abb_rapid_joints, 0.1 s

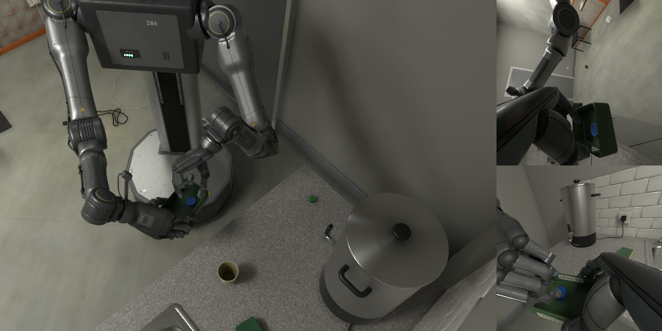R joints 66 -8 51 57 -93 -9, 671 178 1064, -57 32 -76, 49 87 0, 85, tips 18 4 148, 25 107 149, 5 107 149, -15 107 145, -33 105 130. L joints 35 25 126 54 -101 -51, 623 213 1088, 60 7 -79, -10 99 1, 23, tips 18 -28 148, 18 -85 149, 8 -51 88, -12 -48 78, -25 -47 70. Torso joints 769. Camera 1226 388 2210, -54 -1 -84, -6 100 3
T_ROB_R: MoveAbsJ [66.2,-7.6,51.0,57.2,-93.0,-9.2], vmax, fine, tool0;
T_ROB_R: g_MoveTo 85.2;
T_ROB_R: Set_thumb [17.9,4.3,148.1];
T_ROB_R: Set_index [25.2,107.1,149.2];
T_ROB_R: Set_middle [5.0,107.5,149.1];
T_ROB_R: Set_ring [-15.2,107.2,144.8];
T_ROB_R: Set_little [-32.6,105.4,129.9];
T_ROB_L: MoveAbsJ [35.3,25.5,126.3,54.3,-101.1,-50.9], vmax, fine, tool0;
T_ROB_L: g_MoveTo 22.6;
T_ROB_L: Set_thumb [18.0,-27.6,148.0];
T_ROB_L: Set_index [17.8,-84.6,149.2];
T_ROB_L: Set_middle [7.7,-51.5,87.7];
T_ROB_L: Set_ring [-11.6,-48.1,78.3];
T_ROB_L: Set_little [-25.2,-46.6,70.1];
Set_torso [769.3];

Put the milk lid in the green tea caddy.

T_ROB_R: MoveAbsJ [66.2,-7.6,51.1,57.1,-93.0,-9.2], vmax, fine, tool0;
T_ROB_R: g_MoveTo 70.1;
T_ROB_R: Set_thumb [18.9,23.3,148.1];
T_ROB_R: Set_index [24.2,99.1,149.2];
T_ROB_R: Set_middle [4.8,101.9,149.2];
T_ROB_R: Set_ring [-14.3,104.2,144.9];
T_ROB_R: Set_little [-32.5,106.0,130.2];
T_ROB_L: MoveAbsJ [36.4,31.9,127.7,58.7,-99.2,-45.7], vmax, fine, tool0;
T_ROB_L: g_MoveTo 25.0;
T_ROB_L: Set_thumb [18.0,-25.7,148.0];
T_ROB_L: Set_index [17.8,-85.6,149.2];
T_ROB_L: Set_middle [7.4,-51.7,88.2];
T_ROB_L: Set_ring [-11.6,-48.2,78.3];
T_ROB_L: Set_little [-25.1,-46.7,71.2];
